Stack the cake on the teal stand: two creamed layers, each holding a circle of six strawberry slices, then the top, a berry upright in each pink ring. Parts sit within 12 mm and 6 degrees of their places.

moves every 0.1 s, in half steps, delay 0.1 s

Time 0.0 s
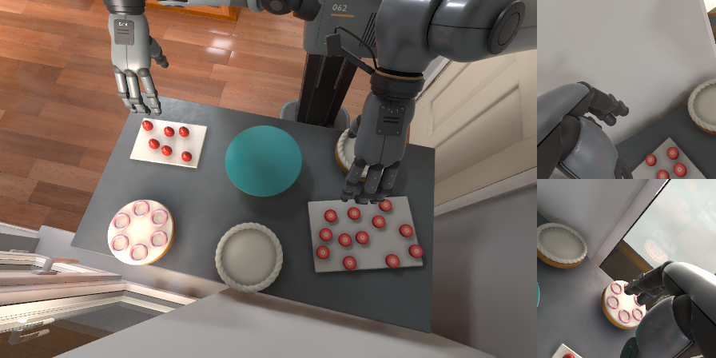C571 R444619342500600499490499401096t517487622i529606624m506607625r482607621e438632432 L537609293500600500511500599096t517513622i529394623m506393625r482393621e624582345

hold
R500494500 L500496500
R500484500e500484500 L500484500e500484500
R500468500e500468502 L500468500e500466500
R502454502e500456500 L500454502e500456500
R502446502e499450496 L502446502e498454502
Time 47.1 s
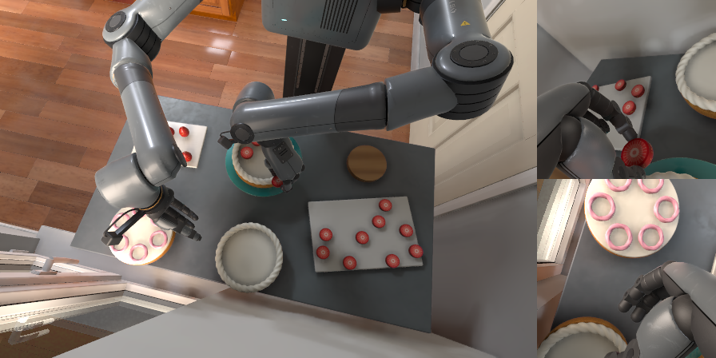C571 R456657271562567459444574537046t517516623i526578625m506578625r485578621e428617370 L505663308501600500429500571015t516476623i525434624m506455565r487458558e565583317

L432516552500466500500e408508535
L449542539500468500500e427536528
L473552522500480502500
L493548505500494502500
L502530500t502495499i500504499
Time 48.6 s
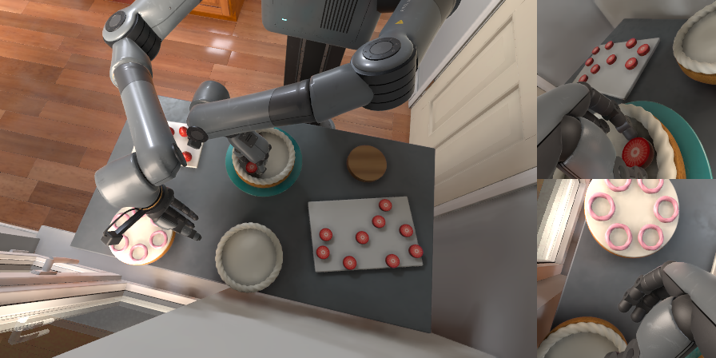C571 R456657271562567459444574537046t517516623i526578625m506578625r485578621e428616371 L491674319500600500414500551019t517479624i525431625m506456566r487458559e548591324

L502486500t500510500i501486500m500500505r500501504
L502474498m500500506r500501505
L507458493500502500500i501493500m500500506r500501505
L520448483500506500500m500500504r500501504e527454492
L547464461500508500500m500500503e543444488
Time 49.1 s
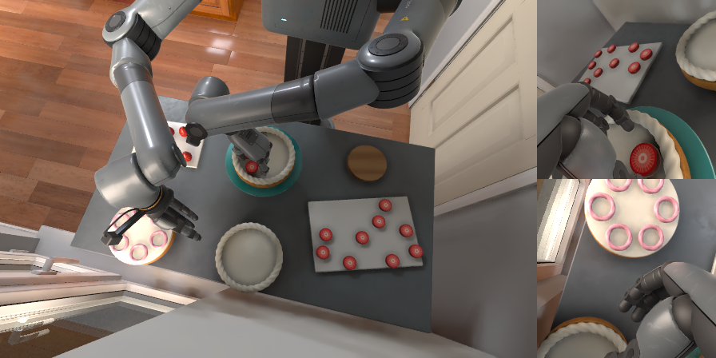C571 R456657271562567459444574537046t517516623i526578625m506578625r485578621e428616371 L492667318500600500414500552035t517488624i527418625m506456572r487459564e551584322

L569486440500508500500r500500502
L578504433502508500500i500501500
L581514430502510500500
L580518433500510500500
L578518433500510498500
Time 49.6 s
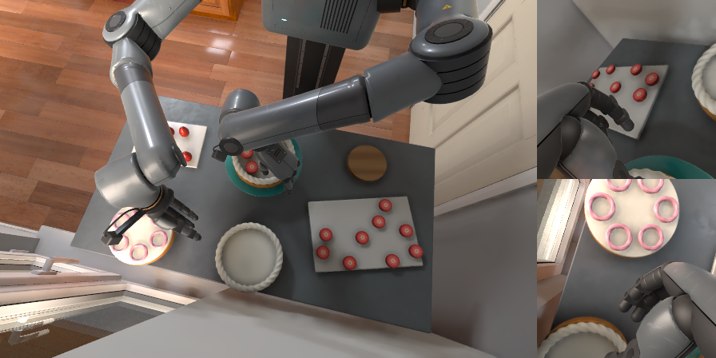C571 R456657271562567459444574537046t517516623i526578625m506578625r485578621e428616371 L511666301500600501419499559035t516489624i527419625m506456575r487460567e571578317

L576522435500510498500
L578528435500510500500e567512491
L576532435498510500500
L576534435498508500500
L569542440500508500500
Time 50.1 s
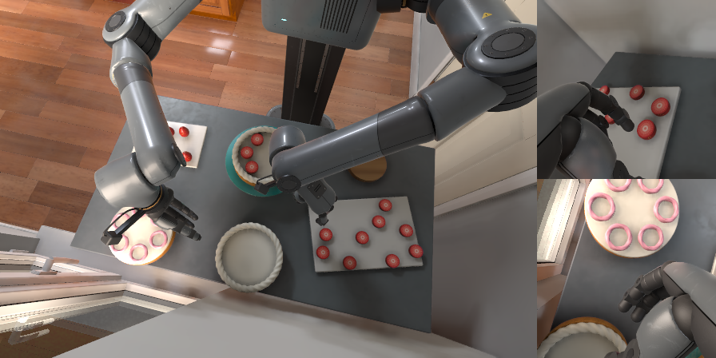C571 R456657271562567459444574537046t517516623i526578625m506578625r485578621e428616371 L532673284500600500425500566035t517489624i527419625m506456575r487460567e589580315

L562552449500510500500
L538558469498508500500
L516556488498504500500
L504534497500502500500
hold
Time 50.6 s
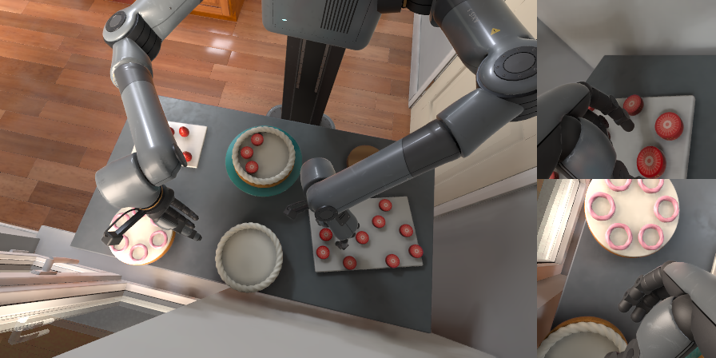C571 R456657271562567459444574537046t517516623i526578625m506578625r485578621e428616371 L543687274500600500429500571035t517489624i527419625m506456575r487460567e593586314

hold
hold
hold
hold
L498512500t500496500i499505500
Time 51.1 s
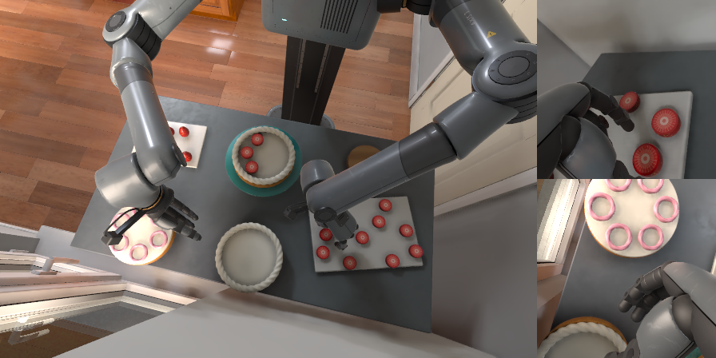C571 R456657271562567459444574537046t517516623i526578625m506578625r485578621e428616371 L543687274500600500430499571035t517489624i527419625m506456575r487460567e593586314

L498524500
L500528500
L500522500t500497500i499506500
L500512500t500496500i499506500
Li499506500
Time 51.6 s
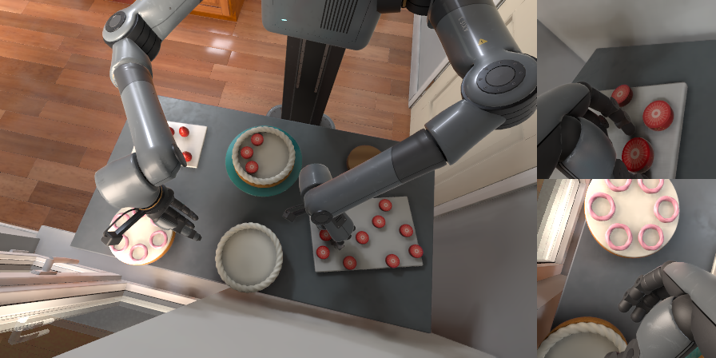C571 R456657271562567459444574537046t517516623i526578625m506578625r485578621e428616371 L543692274500600500430500571027t517484624i526426625m506456575r487460567e591589313

L498502502t500496500i499507500
Lt500495500i499507500
L500502500500502500500t500495500i499507500
Lt500495500i499508499
L500504502500500500500t501497499i500506498
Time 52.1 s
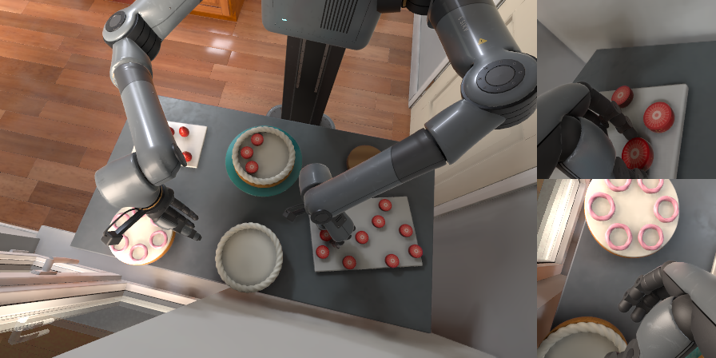C571 R456657271562567459444574537046t517516623i526578625m506578625r485578621e428616370 L543692274500600500430500571019t516480624i525432626m506456575r487460567e591589313

Lt501493498i499509497m500500497r500500497
Li499508498
L498498500t501491499i499508498m500500497r500500497
L498476500m500500497r500500497
L498448502500498500500
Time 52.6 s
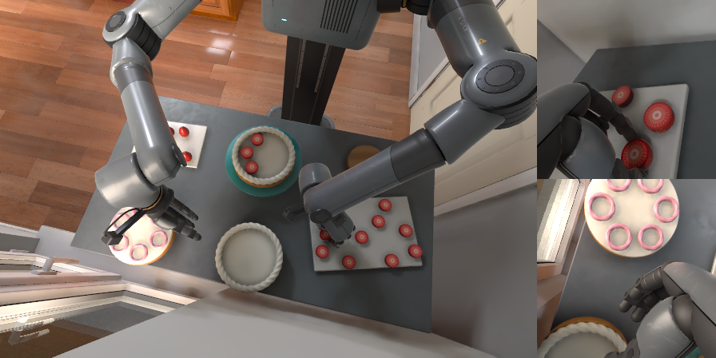C571 R456657271562567459444574537046t517516623i526578625m506578625r485578621e428617371 L542691274500600500430500571017t516479623i525434625m506456571r487460563e591588314

L492424513500494500500m500500497r500500497
L482414531500492500500
L469426555500490500500m500500497r500499497
L458444574502490500500
L451462585502490498500
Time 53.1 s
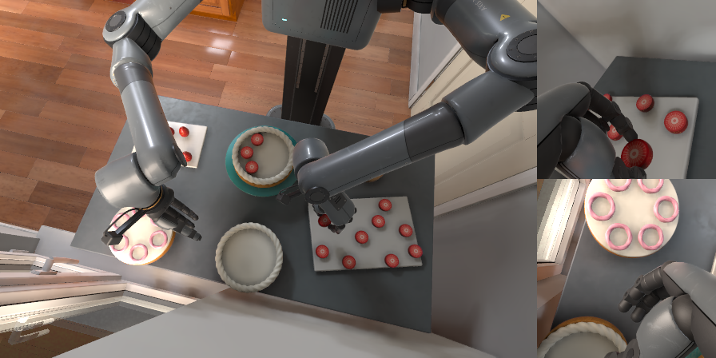C571 R456657271562567459444574537046t517516623i526578625m506578625r485578621e428616371 L536672285500600500425500566016t516478624i525435625m506456567r487459559e592578316

L448472590500490498500m500499498r500499499
L446480592500490500500e446492501
L446484594502490500500e440492504
L446486594502490500500e440502504
L448490594502490500500
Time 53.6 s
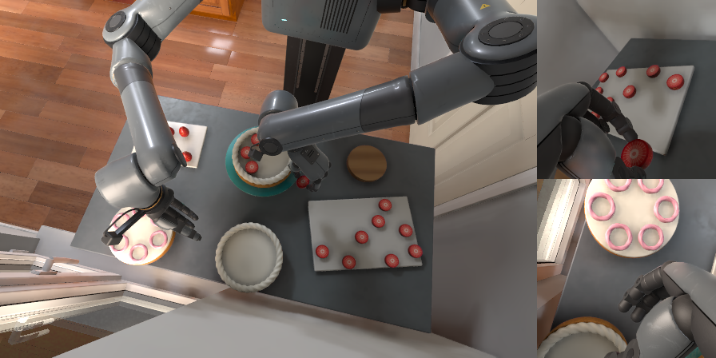C571 R456657271562567459444574537046t517516623i526578625m506578625r485578621e428617370 L522666310500600500419500558016t516478624i525435625m506455565r487458558e577576316

L448494592500492500500
L448498592500492500500
L449508588502490500500
L454518579502492500500
L471532552500496502500
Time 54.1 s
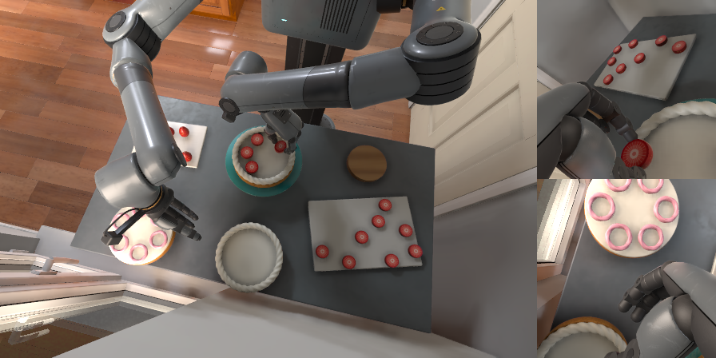C571 R456657271562567459444574537046t517516623i526578625m506578625r485578621e428617370 L509667335501600500414501551016t516478624i525435625m506455565r487458558e558582320

L489540522500498502500
L501526504
L502508500
hold
L500500500
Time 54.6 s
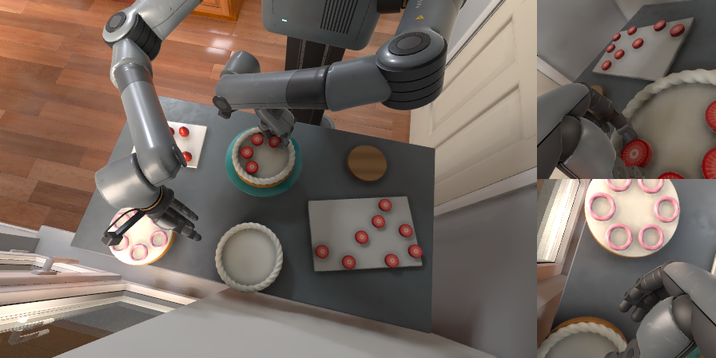C571 R456657271562567459444574537046t517516623i526578625m506578625r485578621e428617370 L507673337500600500414500551016t516478624i525435625m506455565r487458558e555585320

Lt501495499i499505499
L500506500t501498500i500502500
L500510500t500501500i500499500
Lt500502500i500499500
Lt500502500i500498500
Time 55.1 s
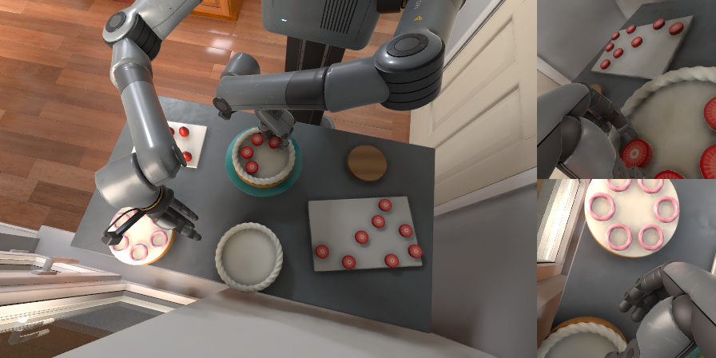C571 R456657271562567459444574537046t517516623i526578625m506578625r485578621e428617370 L507674337500600500414500551018t516479624i525434625m506455565r487458558e555586320

Lt500502500i500498500
L500496500t500505500i501492500m500500502r500500501
L500486500t500510500i501485499m500501505r500501505
L500474498500502500500t501509500m500501507r500502506
L505458489500510500500t501505500i501492500m500501507r500502506
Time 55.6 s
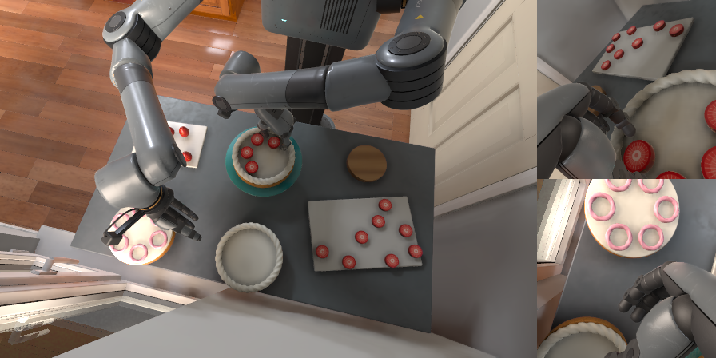C571 R456657271562567459444574537046t517516623i526578625m506578625r485578621e428617370 L507671337500600500414500551033t516488624i527421625m506456570r487459562e555584320

L513448474500518500500r500501504
L526460442500528500500m500500503
L537484414500534500500r500500502
L543500403500536500500
L543506401500536500500
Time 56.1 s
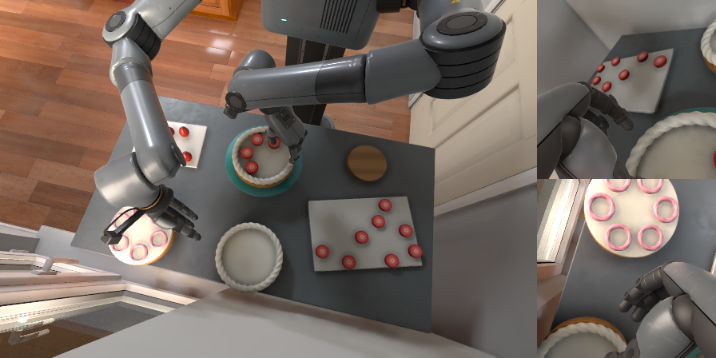C571 R456657271562567459444574537046t517516623i526578625m506578625r485578621e428617371 L514663320500600500430500572035t517489624i527418625m506456575r487460567e571575318

L543510401500536500500
L543514403500536498500
L543518403498538500500
L541520404498538500500
L543524403500536500500
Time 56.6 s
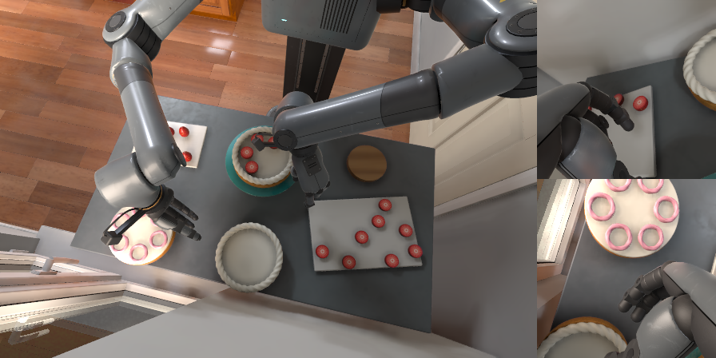C571 R456657271562567459444574537046t517516623i526578625m506578625r485578621e428617371 L525667296500600500456500590035t517489624i527418625m506456575r487460567e588573317

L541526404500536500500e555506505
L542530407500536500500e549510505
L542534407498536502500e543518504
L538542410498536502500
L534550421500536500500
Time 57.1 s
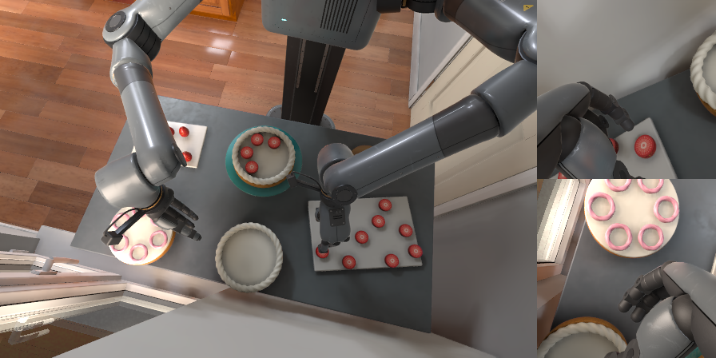C571 R456657271562567459444574537046t517516623i526578625m506578625r485578621e428617371 L537676268501600500493500600035t517489624i527418625m506456575r487460567e604577318

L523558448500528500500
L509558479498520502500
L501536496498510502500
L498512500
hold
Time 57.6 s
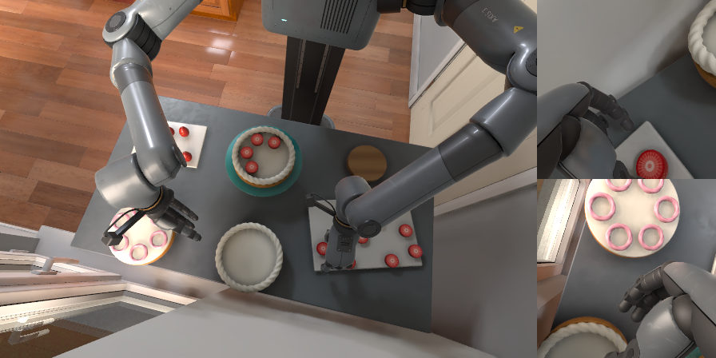C571 R456657271562567459444574537046t517516623i526578625m506578625r485578621e428616371 L540687260500600500509500600035t517489624i527418625m506456575r487460567e605584317

L498500502500500500500
hold
L500496500500502500500
L501478506500506500500
L504464516500512500500
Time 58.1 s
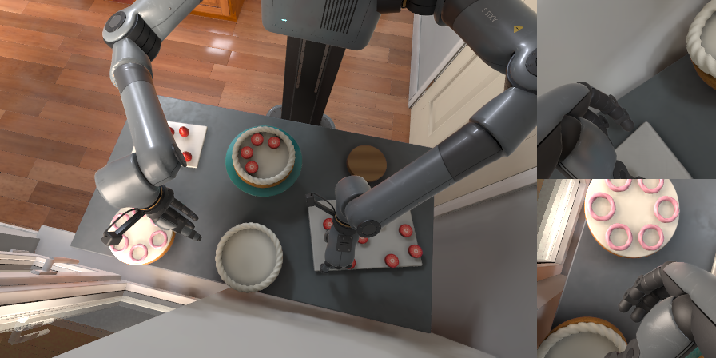C571 R456657271562567459444574537046t517516623i526578625m506578625r485578621e428617371 L540685261501600500512500599035t517489624i527418625m506456575r487460567e606583317

L511482537500516502500
L516510554500518502500
L515524552500516500500
L512522541502512500500
L505514524502506500500
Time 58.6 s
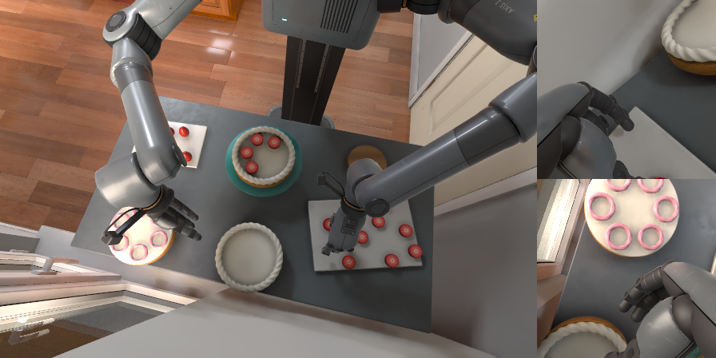C571 R456657271562567459444574537046t517516623i526578625m506578625r485578621e428617371 L543686272500600500526500597035t517489624i527418625m506456575r487460567e613581320

hold
hold
hold
L509480519500512500500
L515466534500522500500
L512492531500524500500
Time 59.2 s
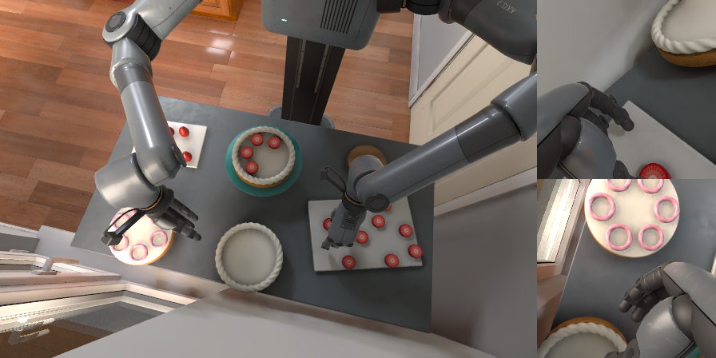C571 R456657271562567459444574537046t517516623i526578625m506578625r485578621e428616371 L544685276500600500532500595035t517489624i527418625m506456575r487460567e618578323

L507524519500520500500
L503526508500512500500
hold
hold
hold
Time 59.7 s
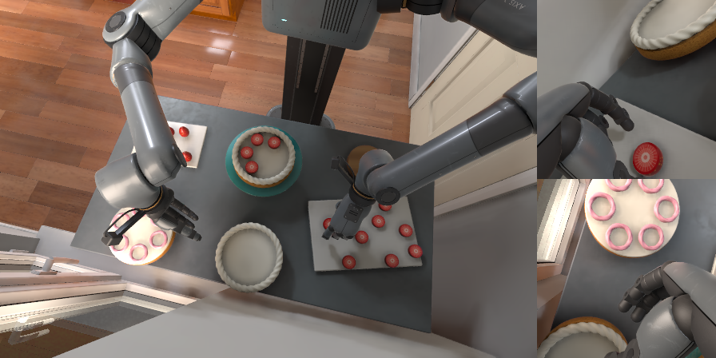C571 R456657270562567459444574537046t517516623i526578625m506578625r485578621e428617371 L546687279500600500543500590035t517489624i527418625m506456575r487460567e619580323

hold
hold
L498514498t500496500i500505500
L498526500e485508490
L498526502t500496500i500505500e485510490
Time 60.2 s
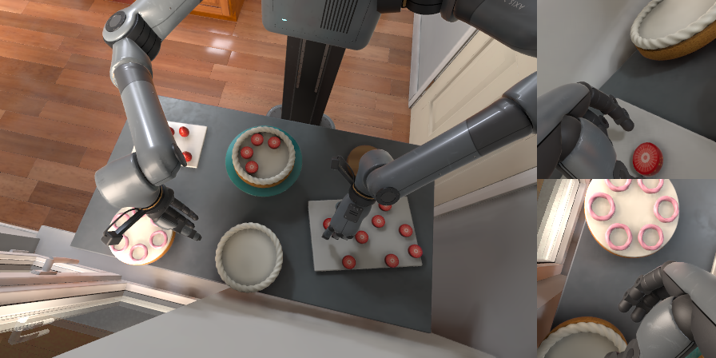C571 R456657271562567459444574537046t517516623i526578625m506578625r485578621e428617371 L545689279500600500543500590033t517488624i527420625m506456575r487460567e617581322

L500520500t500497500i500505500e495512495
L500514500t500497500i500505500e497510496
Lt500497500i500505500e498502498
Lt500496500i500505500
Lt500496500i500506500
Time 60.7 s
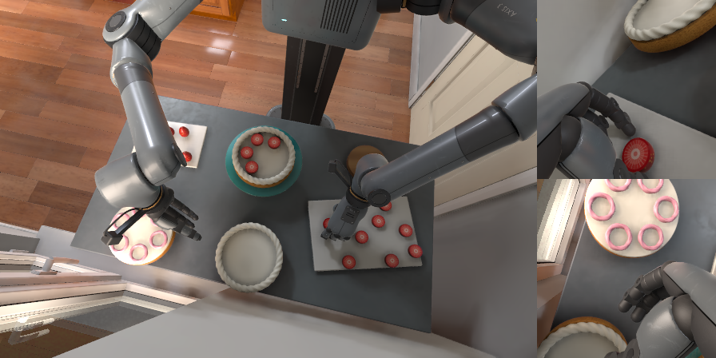C571 R456657271562567459444574537046t517516623i526578625m506578625r485578621e428617371 L545693279500600500543500590026t517483624i526426625m506456575r487460567e616582321

L502502502t500496500i500506500
L502502502t500496500i500506500
Lt500495500i500506500
Lt500497500i500504499
L500500502t500494499i499508498m500500497r500500498
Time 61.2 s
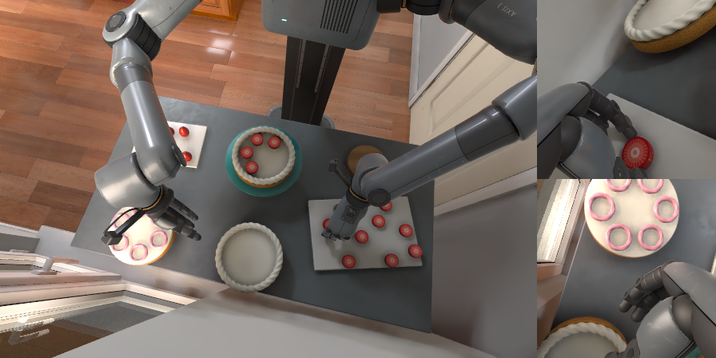C571 R456657271562567459444574537046t517516623i526578625m506578625r485578621e428617371 L545692279500600500543501590019t517479624i525431626m506456575r487460567e616582321

L497482505500502498500t501494499r500500497
L487458510500506500500t501491498i499509498m500500497
L467444527500514500500t501494499i499506499m500500497r500500497
L449440541500522500500m500500497r500500497
L438442551502526500500m500500497
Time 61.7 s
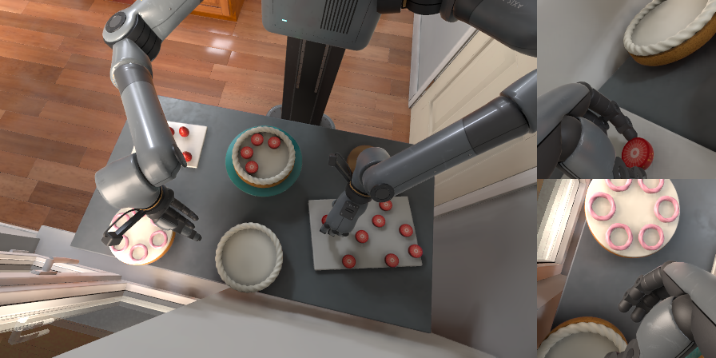C571 R456657271562567459444574537046t517516623i526578625m506578625r485578621e428617370 L540684284500600499550501587017t516478624i525433625m506456571r487460563e617576323

L433446554502526500500r500499498
L431450554500526500500
L431452556500526500500
L429454556500528500500
L427458558502528500500
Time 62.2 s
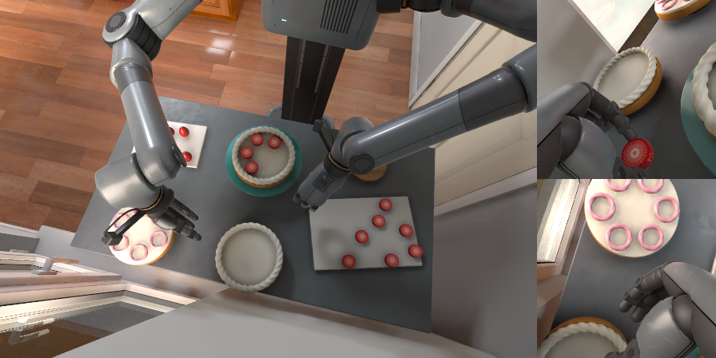C571 R456657271562567459444574537046t517516623i526578625m506578625r485578621e428617370 L524670297500600499568500574016t516478624i525434625m506456568r487459561e611569323

L425462559502526502500e453476494
L427472558500526502500e449482493
L438504549500526500500e448502487
L455538537500522500500e451522480
L476550519502512502500
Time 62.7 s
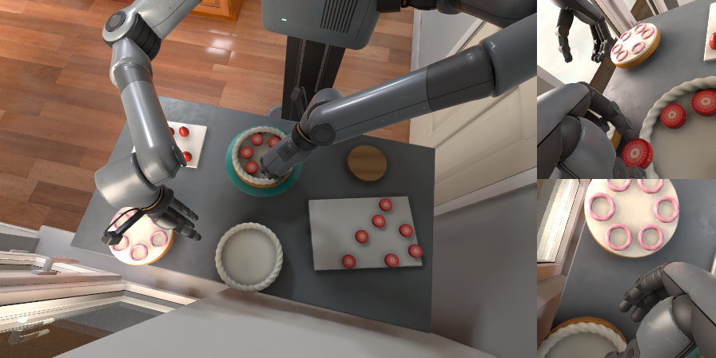C571 R456657271562567459444574537046t517516623i526578625m506578625r485578621e428617371 L504665313501600500585500552016t516478624i525434625m506456568r487459561e595566320

L493544505500504502500
L502526502
L502508500
hold
hold
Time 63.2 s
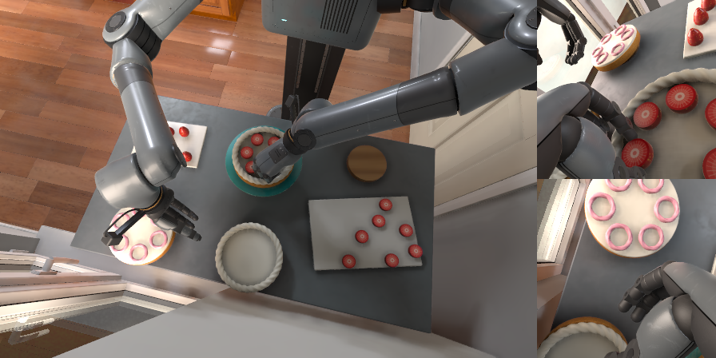C571 R456657271562567459444574537046t517516623i526578625m506578625r485578621e428616371 L502672315500600500587500549016t516478624i525434625m506456568r487459561e593570318

L500506502t502497499i500503499
L502510502t501499500i500501500
Lt500501500i500499500
Lt499501500i500499500
Lt499502500i500498500
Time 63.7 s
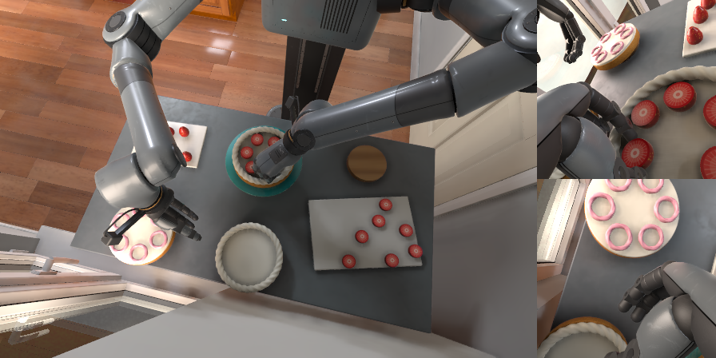C571 R456657271562567459444574537046t517516623i526578625m506578625r485578621e428617371 L502674315500600500587500549018t517479624i525433625m506456568r487459561e593571318

L500496500t500503500i500497500
L500486500t500505500i501492500m500500501r500500501
L504476497500498500500t500510500i501488500m500500504r500501503
L524474485500490500500t500509500i501489500m500500505r500501504
L550480469500482500500t501505500m500500505r500500504
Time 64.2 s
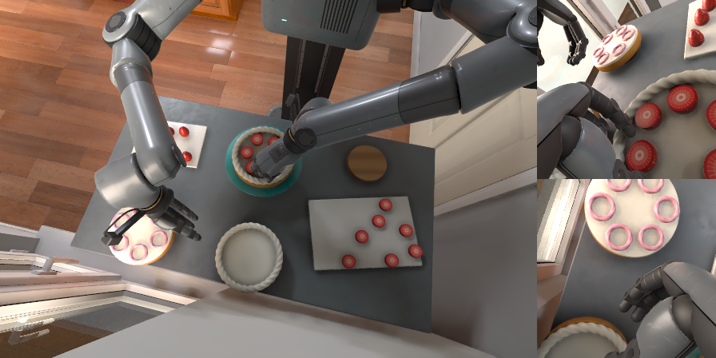C571 R456657271562567459444574537046t517516623i526578625m506578625r485578621e428617371 L503670314500600500586500550030t516486624i526423625m506457571r487460562e596568319

L572488452502474500500r500500503
L587496442502468500500e564496522
L593502439500464500500e566498525
L591504441500464500500r500500501e564502526
L591508441500466498500
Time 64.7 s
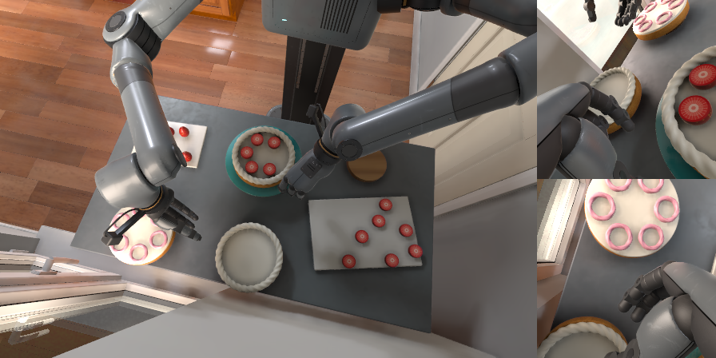C571 R456657271562567459444574537046t517516623i526578625m506578625r485578621e428617370 L524668300499600500569500572035t517489624i527419625m506456574r487460566e614568325

L592512437500464498500
L593516439500464498500
L593518439500464498500
L591522439500464500500
L589526441498466500500e524512513
